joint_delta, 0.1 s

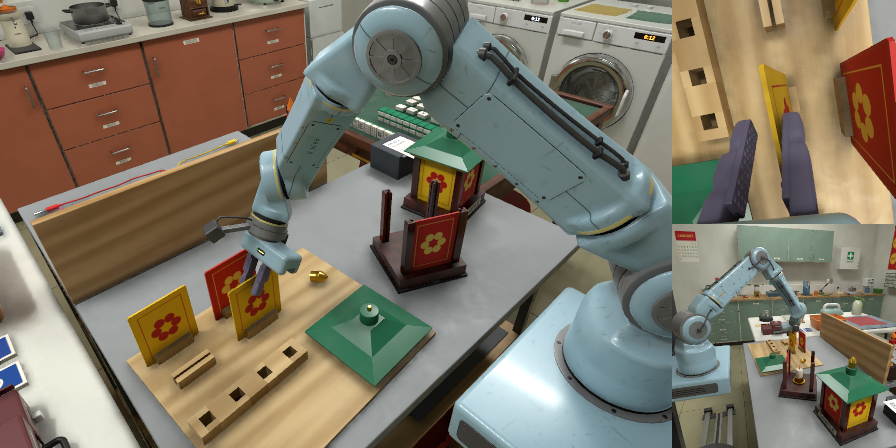R joints -32 48 -16 101 54 51 39, 553 286 129, -1 50 -87, 100 7 4, 20. Torso joints 584. Base. Camera 32 543 665, 60 -53 -60, -67 -74 -2

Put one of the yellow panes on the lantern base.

R508509510502513495481480 B500500500
